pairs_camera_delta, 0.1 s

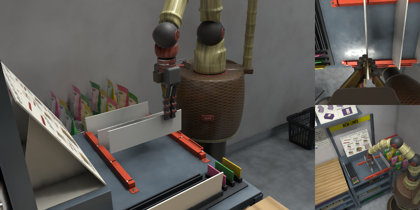R 39 30 1060, 4 92 40, -53 -32 79, 3. Base. Camera 600, -3 -92 -40

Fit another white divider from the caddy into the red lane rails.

position x=-2 y=+19 z=+19 rotation rx=+0.4 ry=-0.2 rz=+0.3 grip=-3 | base forward=+0 left=+0 turn_left=+0.0
